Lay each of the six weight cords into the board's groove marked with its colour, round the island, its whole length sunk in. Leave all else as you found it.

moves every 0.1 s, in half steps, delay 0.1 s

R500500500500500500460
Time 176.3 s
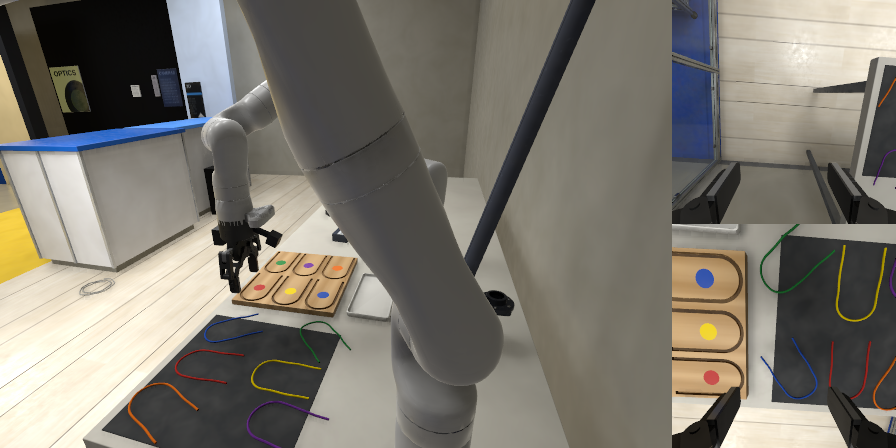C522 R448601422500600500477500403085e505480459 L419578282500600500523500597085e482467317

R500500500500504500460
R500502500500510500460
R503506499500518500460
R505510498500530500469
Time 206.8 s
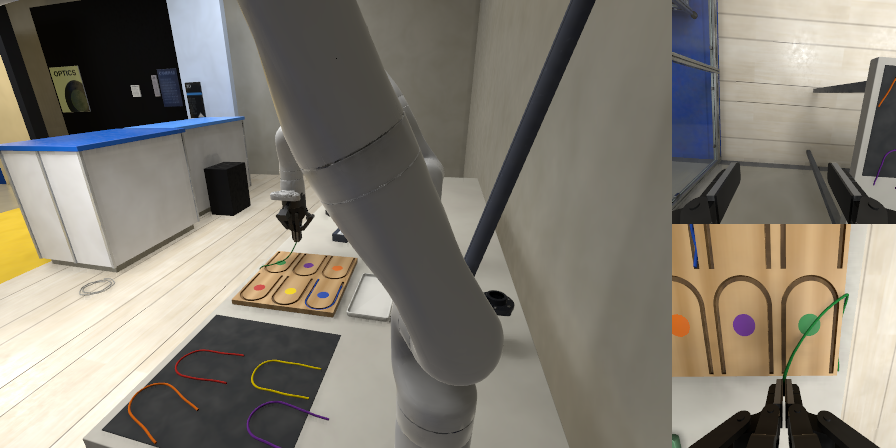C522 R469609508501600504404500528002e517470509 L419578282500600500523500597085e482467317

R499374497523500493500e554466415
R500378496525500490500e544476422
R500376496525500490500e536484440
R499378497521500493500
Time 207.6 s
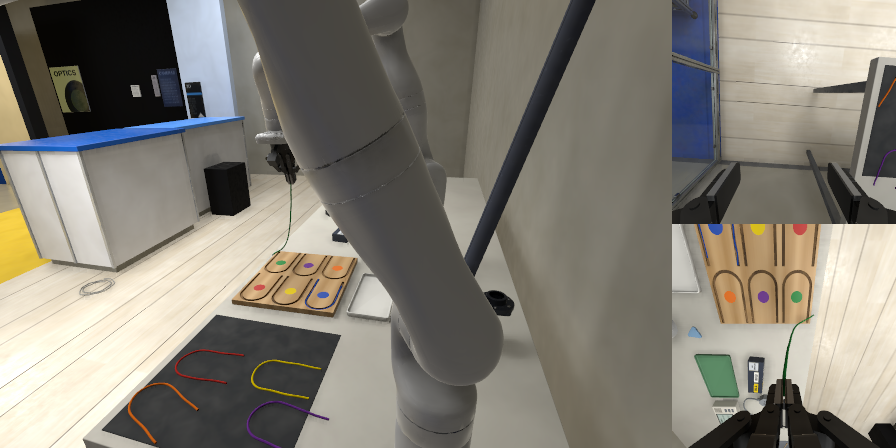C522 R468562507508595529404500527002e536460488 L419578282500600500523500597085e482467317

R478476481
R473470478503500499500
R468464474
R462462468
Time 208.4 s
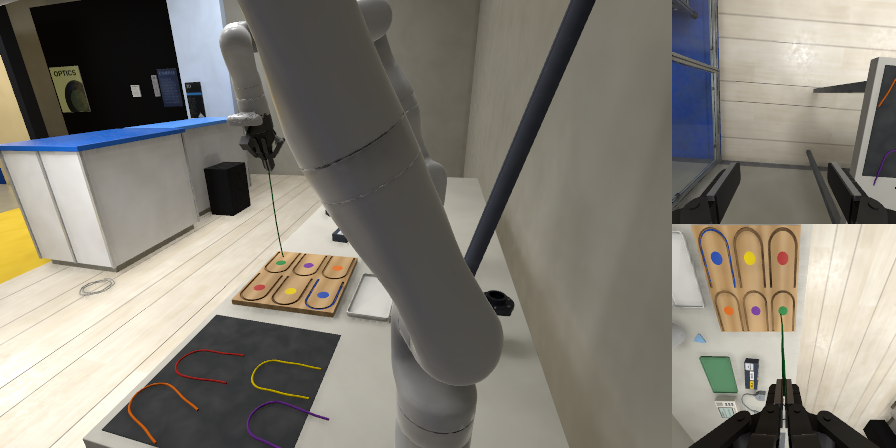C522 R454550495508595530404500527002e525464484 L419578282500600500523500597085e482467317

R471520482
R479528499
R485528517
R492524534
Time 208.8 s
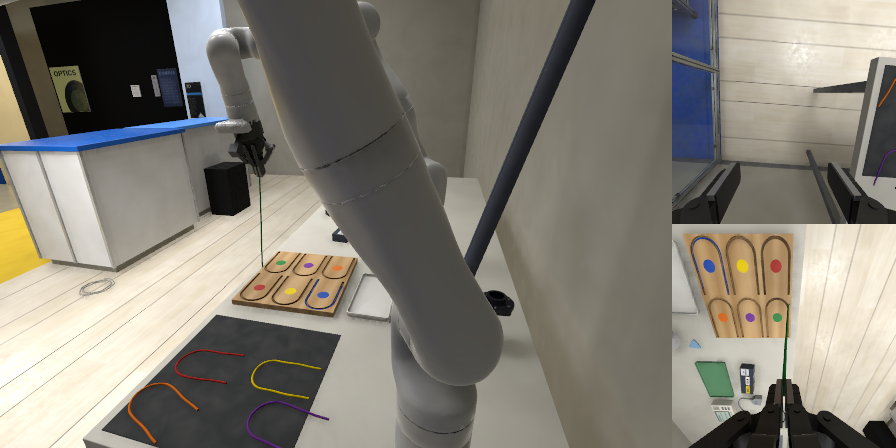C522 R448554492509595530404500527002e518467482 L419578282500600500523500597085e482467317

R501516549
R504506560
R510498567
R510498567
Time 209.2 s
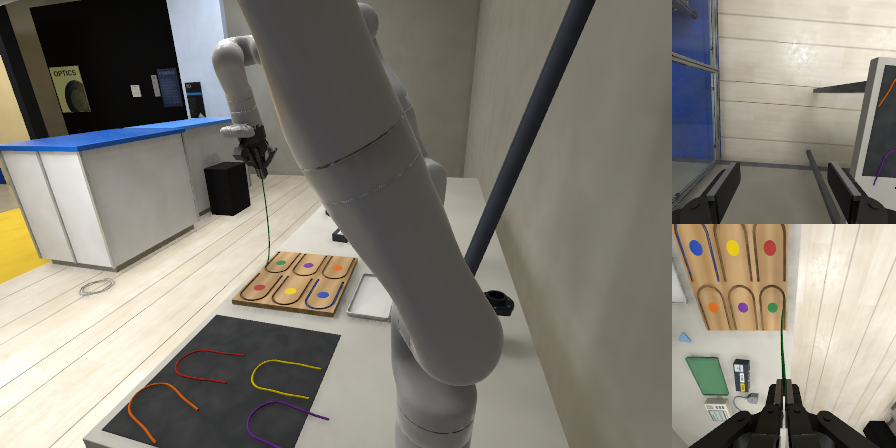C522 R448557504509595530404500527002e518467486 L419578282500600500523500597085e482467317

R512498563
R514500558
R513498546
R513494533
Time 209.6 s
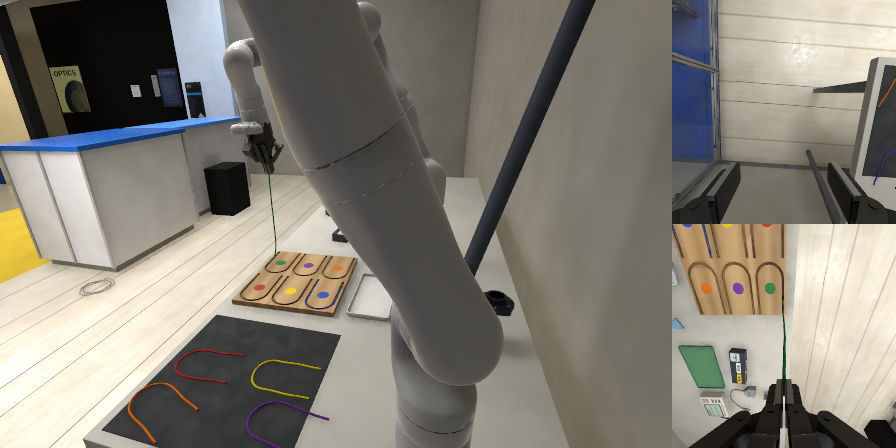C522 R451557517509595530404500527002e521465491 L419578282500600500523500597085e482467317

R510492520
R508494511
hold
R502498501
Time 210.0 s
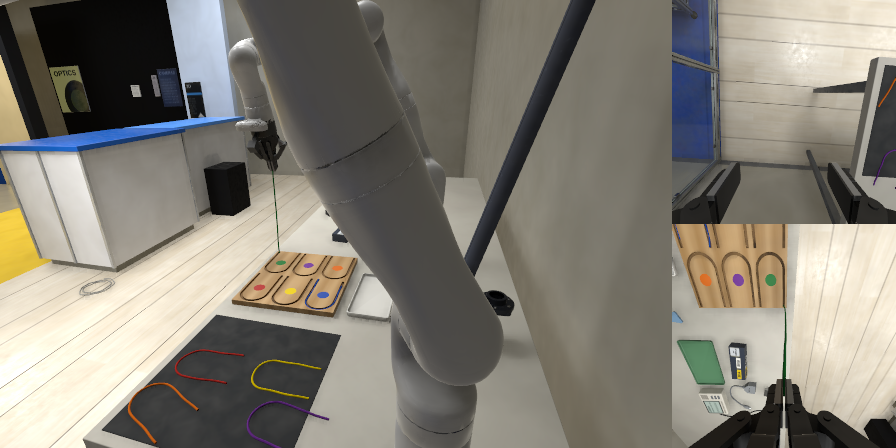C522 R453556521508595530404500527002e523464492 L419578282500600500523500597085e482467317

hold
hold
hold
hold
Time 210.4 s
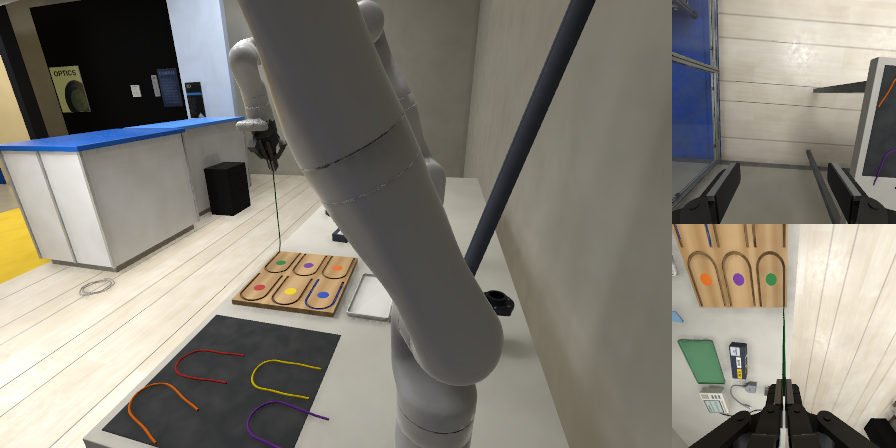C522 R453556521508595530404500527002e524464492 L419578282500600500523500597085e482467317

hold
hold
hold
hold
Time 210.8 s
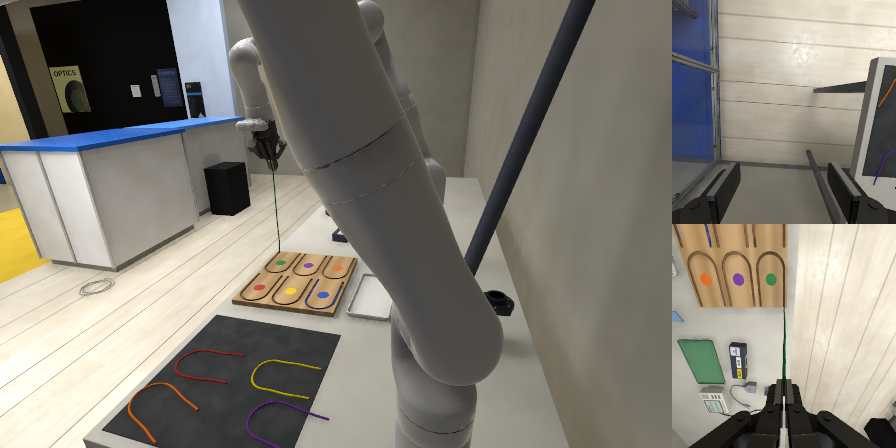C522 R453556521508595530404500527002e524464492 L419578282500600500523500597085e482467317

hold
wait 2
R498498490
R494498480
R490500471
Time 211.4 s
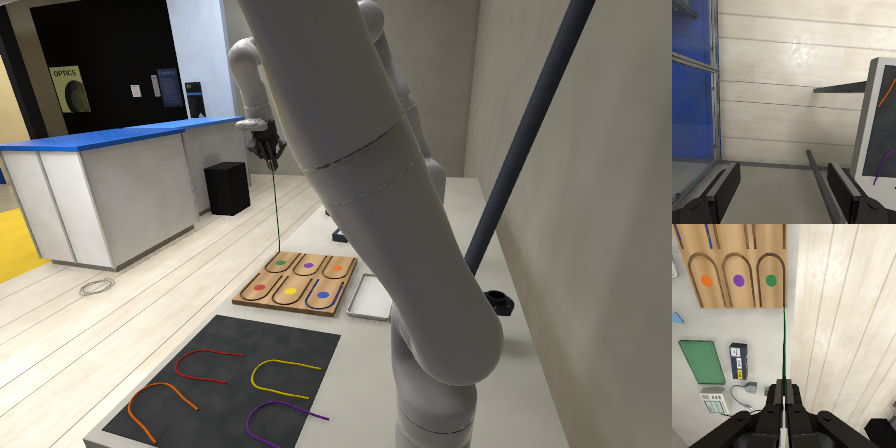C522 R453555520508595530404500527002e523464492 L419578282500600500523500597085e482467317

R490504471
R491512467
R491520464
R490532462
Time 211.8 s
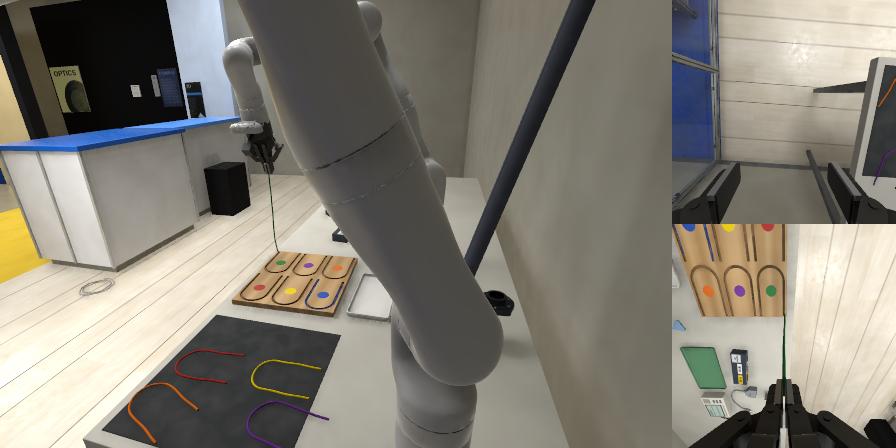C522 R451557513508595530404500527002e521465490 L419578282500600500523500597085e482467317

R490540462497500501500
R487550454
R486554447495500502500
R487558445493500501500
